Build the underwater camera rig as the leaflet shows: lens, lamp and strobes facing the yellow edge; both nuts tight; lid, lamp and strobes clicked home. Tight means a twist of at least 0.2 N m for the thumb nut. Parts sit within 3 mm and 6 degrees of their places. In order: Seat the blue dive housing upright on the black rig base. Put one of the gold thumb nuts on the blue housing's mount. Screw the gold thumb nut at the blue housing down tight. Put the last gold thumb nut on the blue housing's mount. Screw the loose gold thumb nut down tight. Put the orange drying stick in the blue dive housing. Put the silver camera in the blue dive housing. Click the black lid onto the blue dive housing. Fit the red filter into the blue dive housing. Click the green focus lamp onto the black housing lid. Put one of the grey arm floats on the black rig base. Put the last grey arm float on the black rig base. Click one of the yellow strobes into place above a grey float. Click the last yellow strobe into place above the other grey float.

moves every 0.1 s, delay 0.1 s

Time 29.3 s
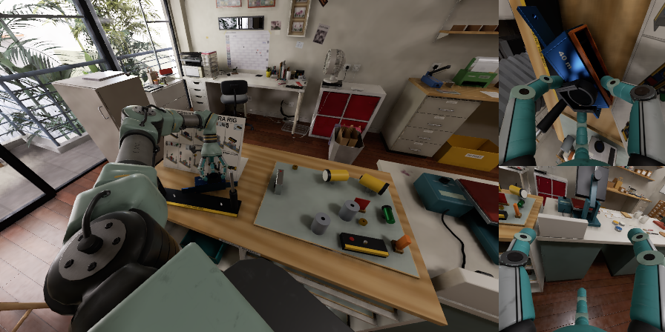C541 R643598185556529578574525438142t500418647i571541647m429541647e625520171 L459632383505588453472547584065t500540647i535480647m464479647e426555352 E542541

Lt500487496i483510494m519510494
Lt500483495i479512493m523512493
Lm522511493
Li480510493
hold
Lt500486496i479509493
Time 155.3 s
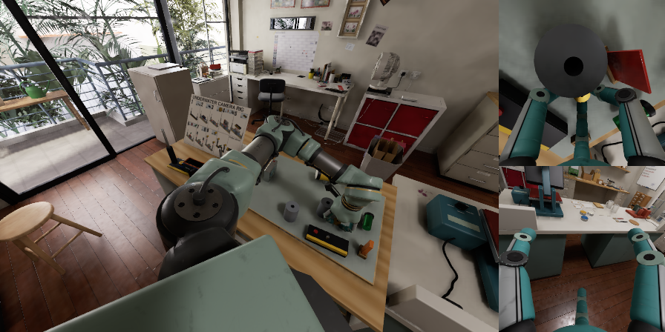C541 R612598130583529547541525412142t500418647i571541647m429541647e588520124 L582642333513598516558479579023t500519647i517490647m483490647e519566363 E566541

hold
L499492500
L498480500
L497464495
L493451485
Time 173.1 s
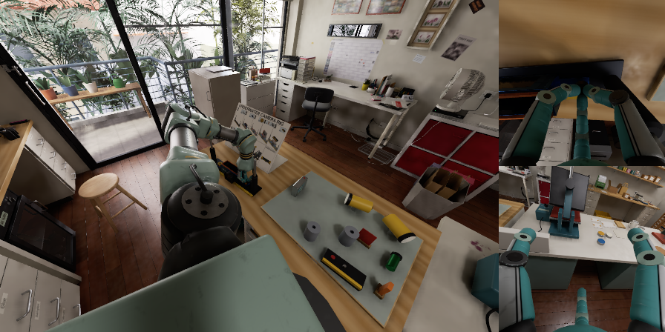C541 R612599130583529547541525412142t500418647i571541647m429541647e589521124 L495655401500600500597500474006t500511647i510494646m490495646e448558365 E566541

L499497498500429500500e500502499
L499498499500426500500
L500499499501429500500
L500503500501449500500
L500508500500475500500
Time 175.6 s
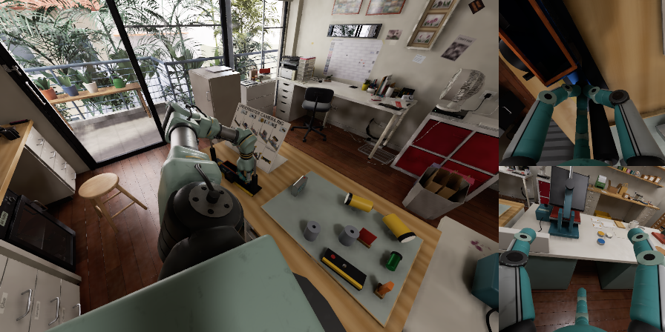C541 R612598130583529547541526412142t500418647i571541647m429541647e590520125 L495655401500600501574500567004t500510646i509495646m491495646e449558366 E566541

L499504500499576500500t500501501
L499503500499572500500m499499501
L499499500499553500500
L499495500500526500500i503501501e499499500
L499495499500489500500t500503501e498499500
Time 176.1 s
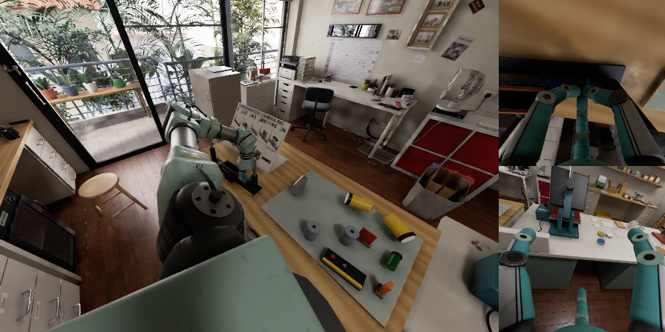C541 R612598130583529547541525412142t500418647i571541647m429541647e590520125 L495655401500600500598500478004t500510646i509494646m490495646e449558366 E566541

L499495499500458500500t500502501i501500501m500499501e499499500
L499496499500437500500t500501500i499500500e500500500
L499497499501429500500t500499500i499500500e501500501
L499498499501426500500m501500500e501500501
L499500499501430500500e502500501
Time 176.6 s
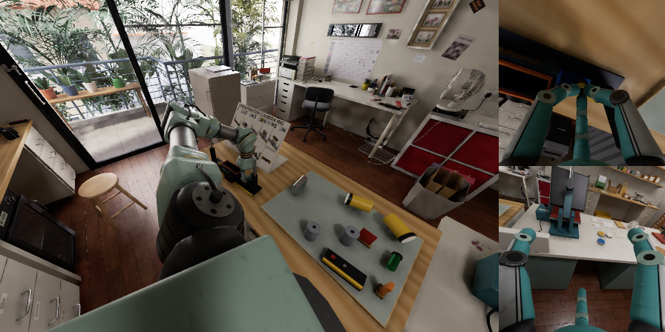C541 R612598130583529547541525412142t500418647i571541647m429541647e589520125 L495654401500600500596500526007t500512647i510494647m490494647e448557365 E566541

L499504499500449500500m500501499e503502502
L499508499500475500500e505503502
L500507499500512500500e505503502
L499505499500543500500e504502502
L499505499499564500500e503502502
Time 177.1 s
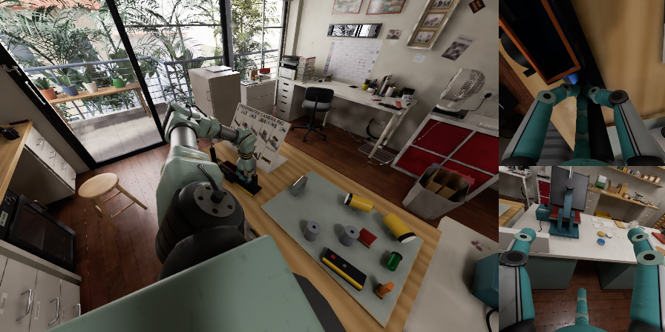C541 R612598130583529547541525412142t500418647i571541647m429541647e589521125 L495655401500600501564500577006t500510646i510494647m490495646e448557365 E566541

L499505499499573500500t500501500e503502501
L499505499499576500500i500501500e503502501
L499504499499573500500e502502501
L499500499499553500500m500499501e500501500
L499496499500530500500t500501501e498500500
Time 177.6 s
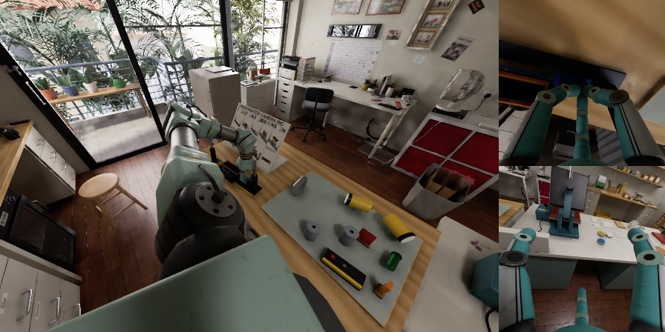C541 R612599130583529547541525412142t500418647i571541647m429541647e590521125 L495655401500600501600500494006t500511646i509494646m490495646e449558366 E566541

L499495499500512500500e498500500
Le499499500
L499496499e500500500
Le501500501
Le501501501
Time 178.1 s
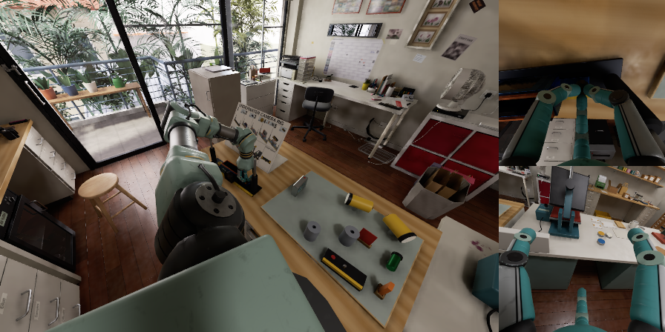C541 R612598130583529547541525412142t500418647i571541647m429541647e589520124 L495654401500600500595500468007t500512647i510495646m490494647e448557365 E566541

Le501501501
Lt500499499e501501501
Le501501501
Le501500501
Le502502500
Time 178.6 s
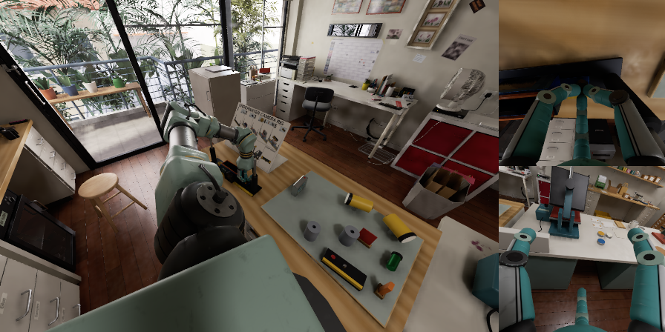C541 R612598130583529547541525412142t500418647i571541647m429541647e589520124 L495654401500600500595500468006t500511646i510495646m490494647e448557365 E566541

Le501501501
Le501501501
Le501501501
Lt500501501e502501501
Le501501501
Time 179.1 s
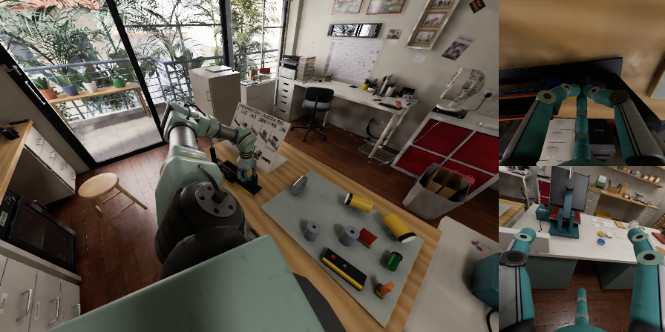C541 R612598130583529547541525412142t500418647i571541647m429541647e589520124 L495654401500600500595500468006t500510646i510495646m490494647e448557365 E566541

Le501501501
Le501501501
Le501501501
Le502501501
Le502501501
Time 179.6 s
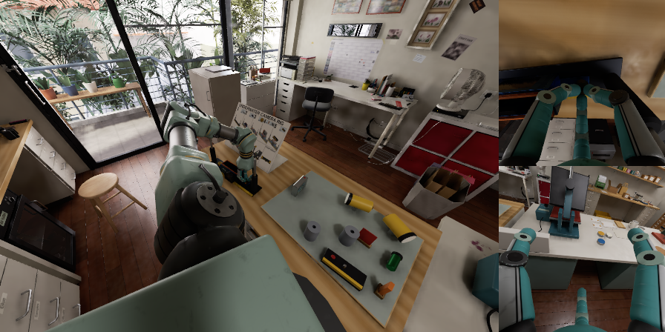C541 R612598130583529547541525412142t500418647i571541647m429541647e589520124 L495654401500600500595500468006t500511647i510495646m490494647e448557365 E566541

Le502501501
Le501501501
hold
Lt500499499
L499498499500496500500
L499499499500477500500
L500499499500454500500
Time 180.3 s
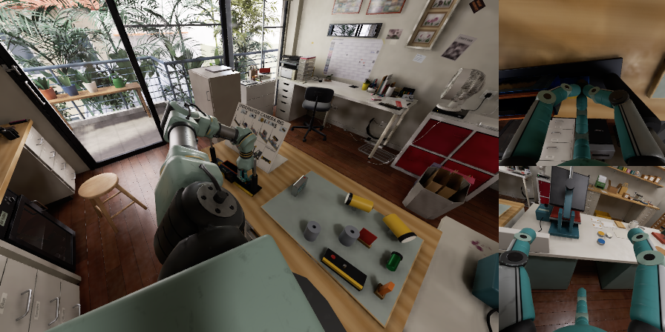C541 R612598130583529547541525412142t500418647i571541647m429541647e589520124 L495654401500600500595500470006t500510646i510495646m490494647e448557365 E566541

L500499500501436500500
L500498500501429500500
L499498500501427500500
L499499499500430500500
L499504499500448500500
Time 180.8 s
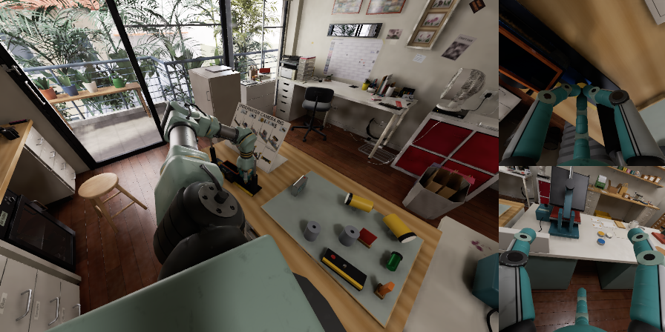C541 R612598130583529547541525412142t500418647i571541647m429541647e589520125 L495654401500600501584500554006t500510646i510495646m490494647e448557365 E566541

L499508499500475500500
L499508500500512500500
L498505500500543500500t500501501
L499505500500564500500
L499505501500573500500
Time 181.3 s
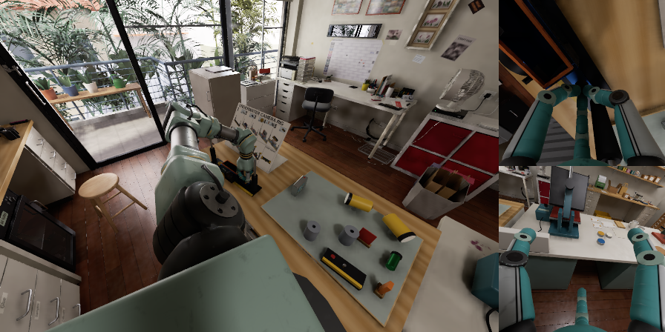C541 R612598130583529547541526412142t500418647i571541647m429541647e589520125 L495655401500600500580500561005t500510646i509495646m491495646e449557366 E566541

L499505501500576500500i501500501
L499504500500573500500
L499500500500553500500
L499496500500527500500t500502501
L499495500500489500500
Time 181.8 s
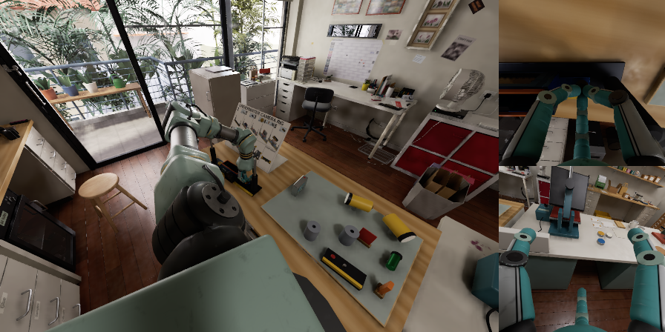C541 R612598130583529547541526412142t500418647i571541647m429541647e590520125 L495655401500600501596500474005t500510646i509494647m490495646e449557366 E566541

L499495500500458500500
L499496500500437500500
L499497499500429500500t500499500
L499498499500426500500
L499499499500429500500
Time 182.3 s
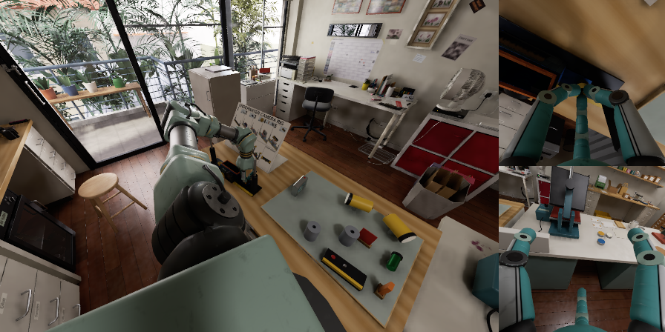C541 R612598130583529547541525412142t500418647i571541647m429541647e589520125 L495654401500600500593500536006t500511647i510495647m490494647e448556365 E566541

L499504499500448500500
L499508499500475500500
L500508499500513500500
L499505499500544500500
L500505499500564500500t500501500
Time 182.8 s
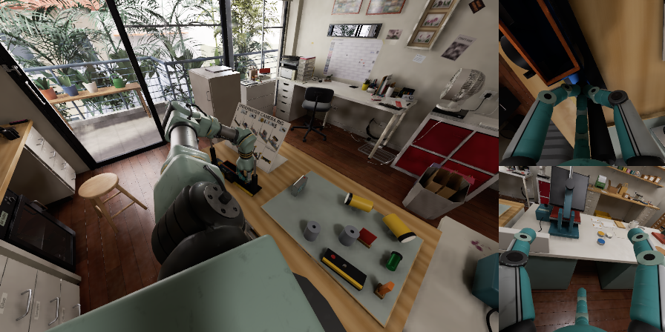C541 R612598130583529547541525412142t500418647i571541647m429541647e589520125 L495655401500600500569500573006t500510647i510495647m490494647e449557366 E566541

L500505499500573500500
L499505499499575500500i500500499
L499504499499573500500t500501500m501500500
L499500499499553500500
L499496499500527500500
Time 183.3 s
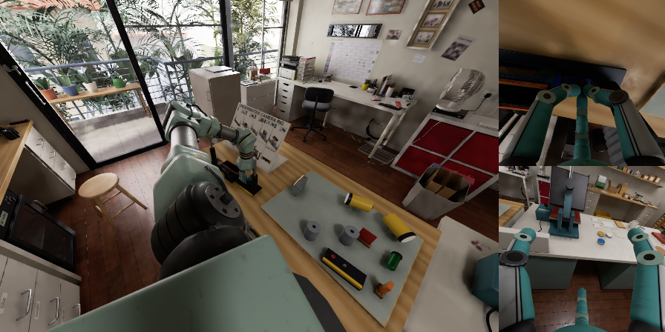C541 R612598130583529547541525412142t500418647i571541647m429541647e590520125 L495655401500600500599500484005t500511646i509495646m490495646e449557366 E566541

L499495500500489500500i500500501
L499495500501458500500m500499500
L499496500501437500500
L499497499501429500500
L499498499500426500500
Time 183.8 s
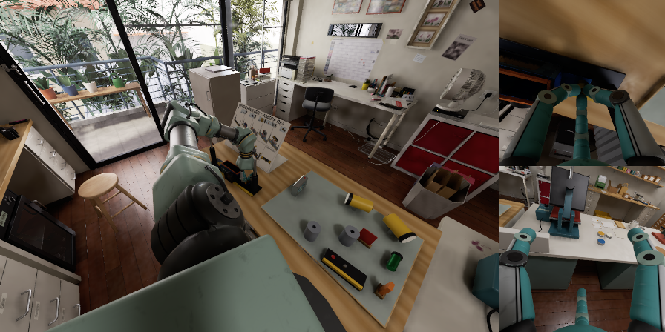C541 R612598130583529547541525412142t500418647i571541647m429541647e589520124 L495654401500600500599500516006t500511646i510495647m491494646e448556365 E566541

L500499499500429500500
L500504499500448500500
L500508499500475500500
L499508499500513500500
L499505499500544500500
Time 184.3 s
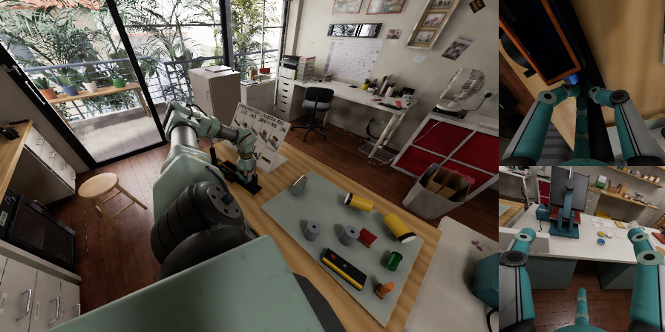C541 R612598130583529547541525412142t500418647i571541647m429541647e589520125 L495655401500600500562500578006t500511646i509495647m491494646e449557365 E566541

L499505499500564500500i501500500
L500505499499573500500
L499505499499575500500
L499504499499572501500t500500501m500500501
L499500499500553500500
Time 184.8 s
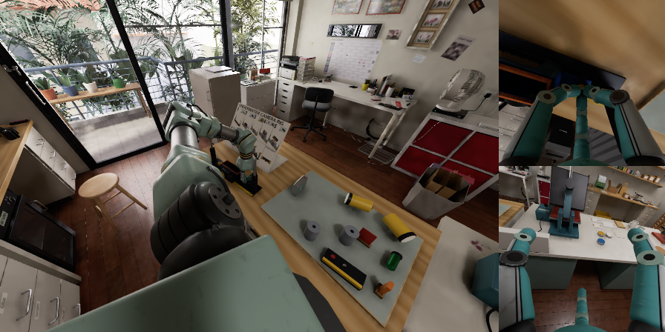C541 R612598130583529547541526412142t500418647i571541647m429541647e590520125 L495655402500600501600500504006t500511646i509494646m491494646e449557366 E566541

L498496499500527501500m500500501
L498495499500489500500
L498495499500458500500
L499496499500437500500
L499498499500429500500
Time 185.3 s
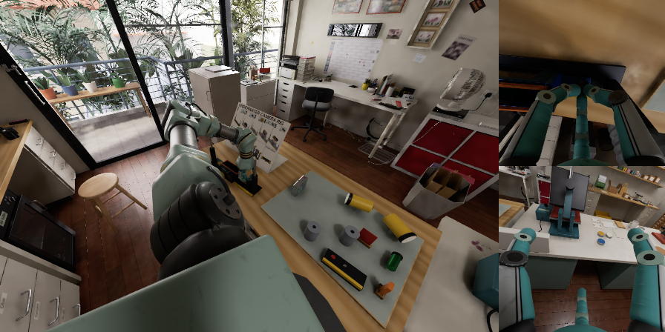C541 R612598130583529547541525412142t500418647i571541647m429541647e589520124 L495654401500600501600500496006t500511647i509495646m490494647e448556365 E566541

L500498499500426500500t500500499e501503501
L500500499500429500500
L500504499500449500500
L499507499500475500500
L499507499500513500500
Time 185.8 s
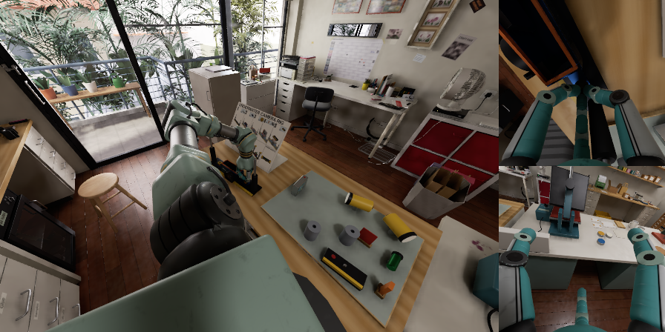C541 R612597130583529547541525412142t500418647i571541647m429541647e589520125 L495654401500600500564500577006t500511646i509495646m490494647e449556365 E566541

L498505500500543500500
L498505500500564500500m499500500
L499505500500573500500t500500501
L499505500500576500500
L499504500500573500500m499499501
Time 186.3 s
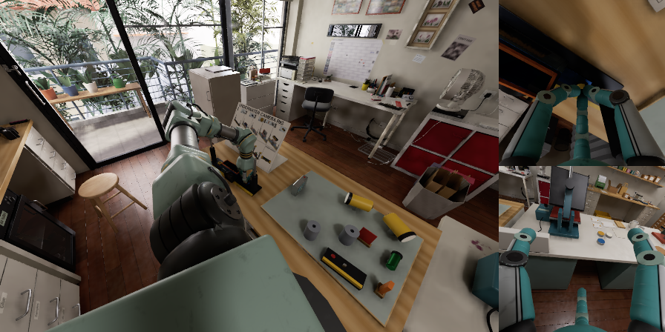C541 R612598130583529547541526412142t500418647i571541647m429541647e589520126 L495654401500600500597500524005t500510646i509494646m490495646e449557366 E566541

L498500500500553500500i501501501m500499501
L498496500500526500500t500502501i501501501
L498495500500489500500m500498501
L499495500500458500500
L499496499500438500500m500500499
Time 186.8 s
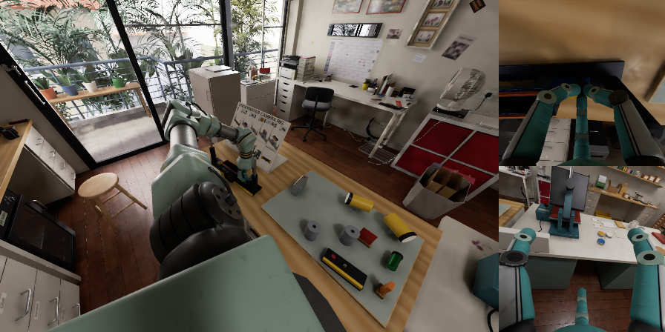C541 R612597130583529547541525412142t500418647i571541647m429541647e589520125 L495654401500600500598500480006t500511647i510495647m490494647e449556365 E566541

L499497499500429500500m500501500
L499498499500426500500
L499499499501429501500
L499504499500448501500
L499508499500475500500
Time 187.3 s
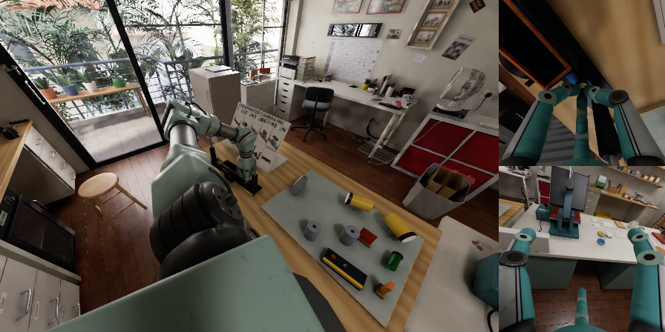C541 R612597130583529547541525412142t500418647i571541647m429541647e589520125 L495653401499600500572500569006t500511647i510495647m490495647e449555365 E566541

L499508499500513500500
L499505499500544500500
L499505499500564500500
L500505499499573500500i500499500
L499505499499575500500
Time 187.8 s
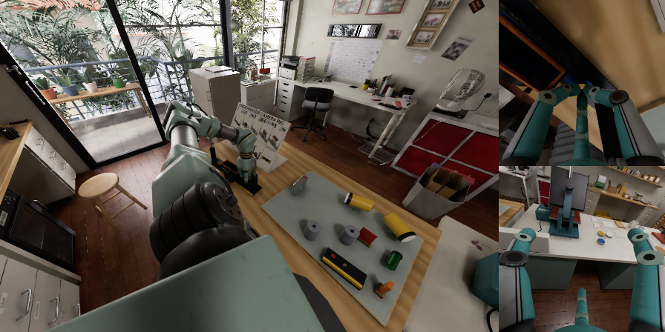C541 R612598130583529547541526412142t500418647i571541647m429541647e589520126 L495654402500600501590500543006t500511647i510495647m490495647e449556366 E566541

L499504499499572500500m501500500
L499500499500553500500
Re500500500 L499496499t500500499e497502499
L499495499500512500500m501499500
hold
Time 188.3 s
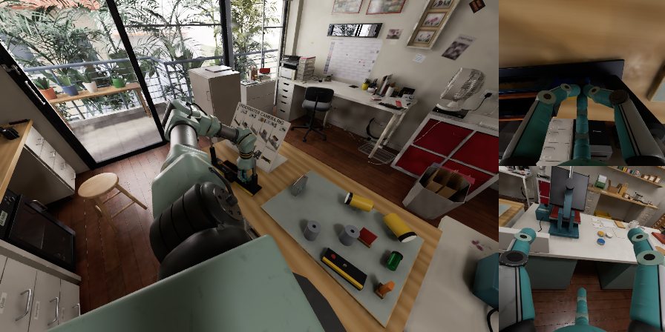C541 R612597130583529547541525412142t500418647i571541647m429541647e589520125 L495654401500600501595500470006t500511646i509494647m491495647e449556365 E566541

Lt500500501
Lt500500501m499500500
hold
hold
L499499500500477500500
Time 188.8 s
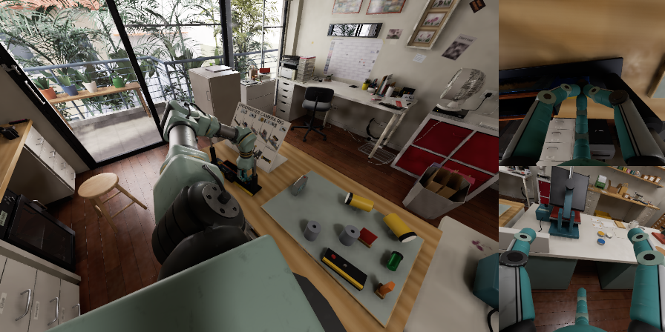C541 R612597130583529547541525412142t500418647i571541647m429541647e589520125 L495653401500600500595500468006t500511647i509494647m491494647e448556365 E566541

L499499500500454500500
L499499500500434500500
L499499499500428500500
L499499499500426500500
L499499499501429500500
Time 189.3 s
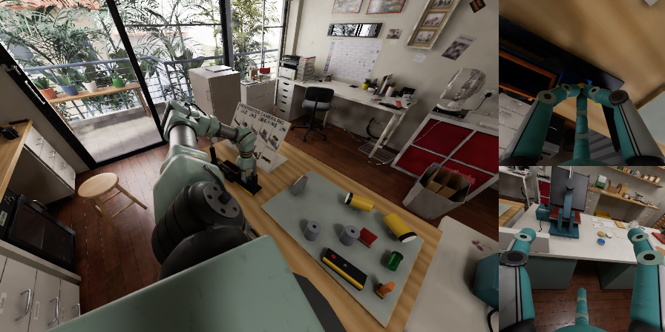C541 R612597130583529547541525412142t500418647i571541647m429541647e589520125 L495653401500600500593500536006t500511647i509494647m490494647e448556365 E566541

L500503499501449500500
L500507499500475500500
L500508499500513500500
L499505499500543500500
L499505499500564500500i500501500
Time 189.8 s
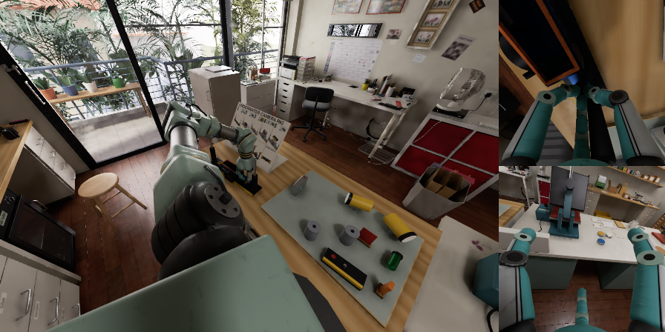C541 R612598130583529547541525412142t500418647i571541647m429541647e589520125 L495654401500600501569500573006t500511647i509494647m490494646e449557366 E566541

L499505499499573501500
L499505499499576501500i501501500
L499504499499572501500
L499500499499553500500
L498496499499526500500t500501500m501500500
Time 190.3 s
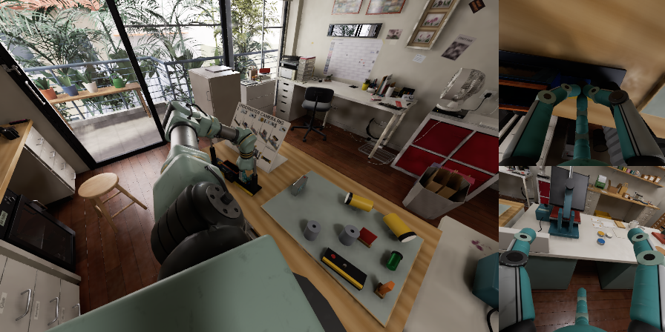C541 R612598130583529547541525412142t500418647i571541647m429541647e589520125 L495654401500600501599500485006t500511646i509495646m490495646e449557366 E566541

L498495499500489500500
L499495499500458500500
L499496499501437500500
L499497499501429500500
L499498499501426500500
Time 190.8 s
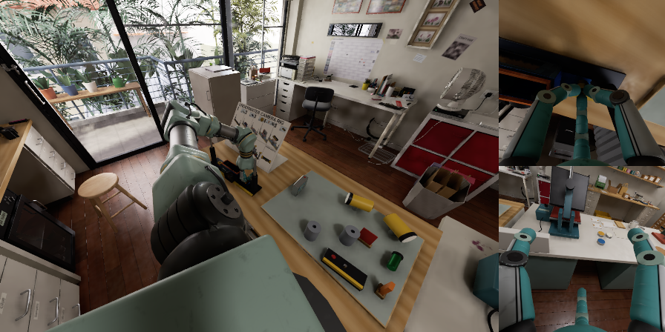C541 R612597130583529547541525412142t500418647i571541647m429541647e589520125 L495653401500600500599500516006t500511646i510495646m491495646e448556365 E566541

L499500499500430500500
L499504500500449500500
L499508500500475500500
L500507499500512500500
L500505499500543500500
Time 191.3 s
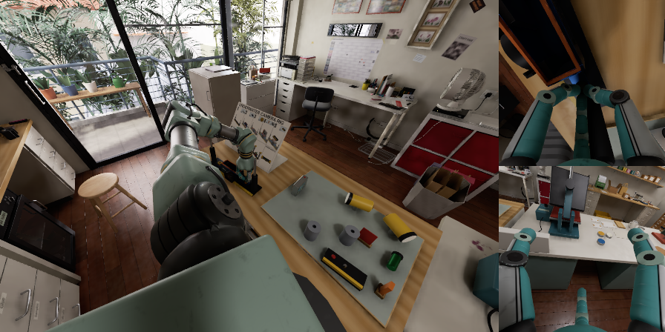C541 R612597130583529547541525412142t500418647i571541647m429541647e589520125 L495654401500600500562500578006t500511646i510495646m491494646e449556365 E566541

L500505499500564500500
L499505499499573500500t500500501i500500501
L499505499499576500500m499500501
L499504499499572500500
L499500498499553500500
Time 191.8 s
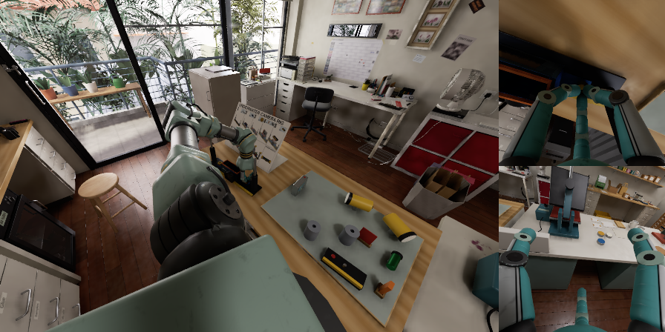C541 R612598130583529547541526412142t500418647i571541647m429541647e589520125 L495654402500600501600500503005t500511647i509494647m490495646e449557366 E566541

L498496498499527501500
L498495499500489501500
L499496499500458500500
L499497499501437500500
L499498499501429500500
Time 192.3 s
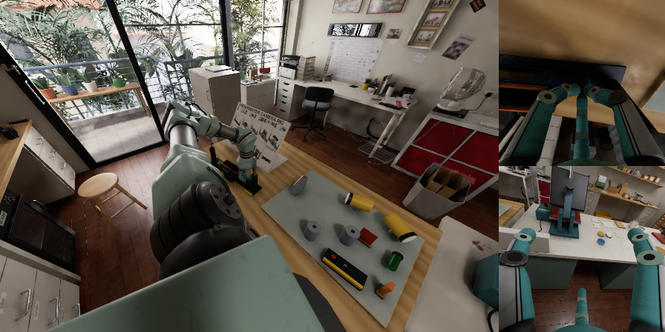C541 R612597130583529547541525412142t500418647i571541647m429541647e589520125 L495653401500600500600500496006t500511647i510495647m490495647e449556365 E566541

L499498499501426500500i500500499
L500499499500429500500
L500503499500449500500
L500507500500475500500
L499507500500513500500
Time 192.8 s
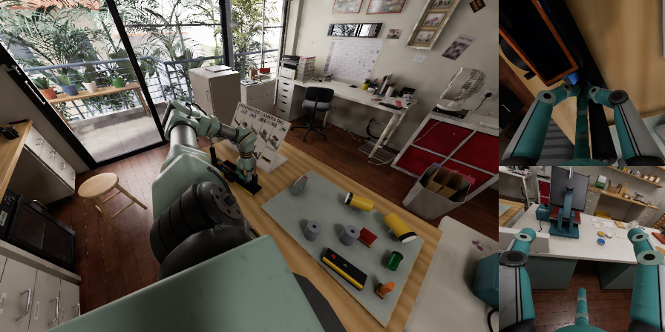C541 R612597130583529547541525412142t500418647i571541647m429541647e589520125 L495654401499600500564500577006t500511647i510495646m490495647e449556365 E566541

L499505499500543500500
L499505499500564500500t500501500m501500500
L499505499499573500500
L499505499499576500500
L498504500499572500500
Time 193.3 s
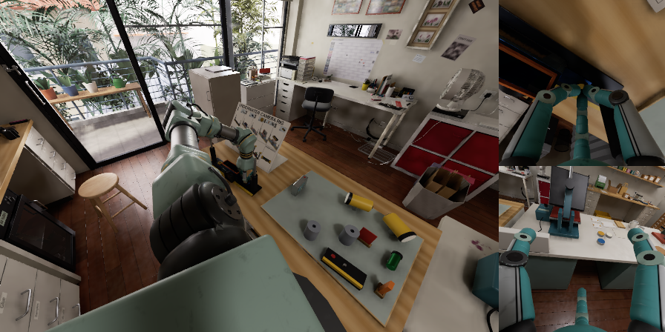C541 R612598130583529547541526412142t500418647i571541647m429541647e589520125 L495654401500600501597500524006t500510646i510495646m490495646e449556366 E566541

L498500500500553500500
L498496500500527500500
L499495500500489500500
L499495500500458500500
L499496499501437500500
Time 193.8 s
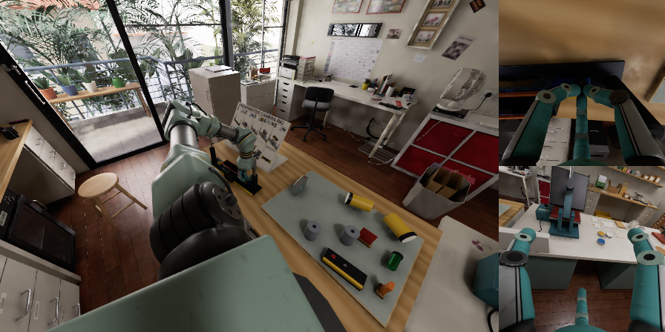C541 R612597130583529547541525412142t500418647i571541647m429541647e589520125 L495654401500600500598500479006t500511647i510495646m491494647e449556365 E566541

L499498499501429500500
L499498499501426500500
L499500499500429500500
L500504499500448500500
L500508499500475500500
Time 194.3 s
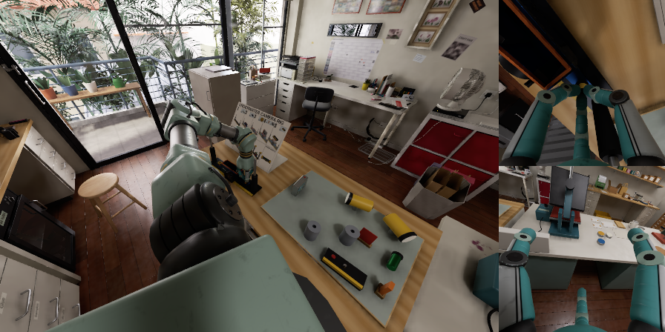C541 R612597130583529547541525412142t500418647i571541647m429541647e589520125 L495653401500600500572500569006t500511647i510495646m491494647e449555365 E566541

L500507499500513500500
L499505499500544500500
L498505500500564500500m499500501
L498504500500573500500i501500501m498499501
L498504500500575500500
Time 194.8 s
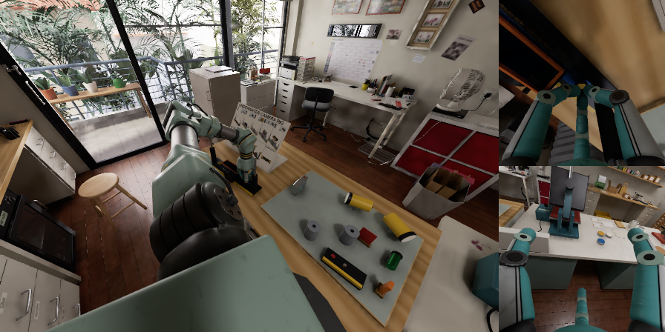C541 R612598130583529547541526412142t500418647i571541647m429541647e589520126 L495655401500600501590500544005t500512647i509494646m492496646e449556366 E566541

L499503500500572500500t500499500
L499499500499553500500i502500502m498497502
Re501499501 L499495500500527500500e497502499
L499495500500489500500i503501502m498497502
L499495500500458500500
